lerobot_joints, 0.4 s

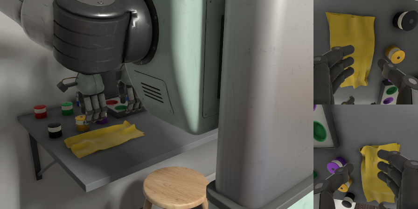R joints 111 21 -116 119 -66 -4 6, 475 -74 95, 21 0 -98, -98 1 -21, 42, tips 0 -31 145, 23 29 147, 0 29 146, -23 29 147. L joints 110 21 -114 119 -67 -4 5, 474 71 96, 21 -1 -98, 98 0 21, 42, tips 0 31 145, 23 -29 147, 0 -29 147, -23 -29 146. Torso joints 688. Base. Camera -401 470 479, 75 -57 -35, -61 -79 -1
{"right_j1.pos": 111.0, "right_j2.pos": 20.8, "right_j3.pos": -115.8, "right_j4.pos": 119.2, "right_j5.pos": -66.4, "right_j6.pos": -3.7, "right_j7.pos": 6.2, "right_grip.pos": 33, "right_thumb_x.pos": 0.0, "right_thumb_y.pos": -30.6, "right_thumb_z.pos": 145.0, "right_index_x.pos": 23.0, "right_index_y.pos": 29.1, "right_index_z.pos": 146.5, "right_middle_x.pos": 0.0, "right_middle_y.pos": 28.7, "right_middle_z.pos": 146.4, "right_ring_x.pos": -23.0, "right_ring_y.pos": 28.8, "right_ring_z.pos": 146.9, "left_j1.pos": 109.9, "left_j2.pos": 20.8, "left_j3.pos": -114.0, "left_j4.pos": 118.8, "left_j5.pos": -67.4, "left_j6.pos": -3.7, "left_j7.pos": 5.5, "left_grip.pos": 33, "left_thumb_x.pos": 0.0, "left_thumb_y.pos": 30.5, "left_thumb_z.pos": 144.9, "left_index_x.pos": 23.0, "left_index_y.pos": -28.7, "left_index_z.pos": 146.6, "left_middle_x.pos": 0.0, "left_middle_y.pos": -29.1, "left_middle_z.pos": 146.5, "left_ring_x.pos": -23.0, "left_ring_y.pos": -28.9, "left_ring_z.pos": 146.2, "t1.pos": 688.4, "forward.pos": 0.0, "left.pos": 0.0, "turn_left.pos": 0.0}

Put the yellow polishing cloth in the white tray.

{"right_j1.pos": 111.0, "right_j2.pos": 21.2, "right_j3.pos": -115.8, "right_j4.pos": 119.4, "right_j5.pos": -66.2, "right_j6.pos": -3.8, "right_j7.pos": 6.0, "right_grip.pos": 33, "right_thumb_x.pos": 0.0, "right_thumb_y.pos": -31.3, "right_thumb_z.pos": 144.9, "right_index_x.pos": 23.0, "right_index_y.pos": 28.8, "right_index_z.pos": 146.4, "right_middle_x.pos": 0.0, "right_middle_y.pos": 28.8, "right_middle_z.pos": 146.3, "right_ring_x.pos": -23.0, "right_ring_y.pos": 28.9, "right_ring_z.pos": 146.9, "left_j1.pos": 109.9, "left_j2.pos": 20.4, "left_j3.pos": -114.0, "left_j4.pos": 118.6, "left_j5.pos": -67.5, "left_j6.pos": -3.5, "left_j7.pos": 5.7, "left_grip.pos": 33, "left_thumb_x.pos": 0.0, "left_thumb_y.pos": 30.5, "left_thumb_z.pos": 144.9, "left_index_x.pos": 23.0, "left_index_y.pos": -28.1, "left_index_z.pos": 146.5, "left_middle_x.pos": 0.0, "left_middle_y.pos": -28.8, "left_middle_z.pos": 146.4, "left_ring_x.pos": -23.0, "left_ring_y.pos": -29.0, "left_ring_z.pos": 146.1, "t1.pos": 688.4, "forward.pos": 0.1, "left.pos": 31.8, "turn_left.pos": 0.0}
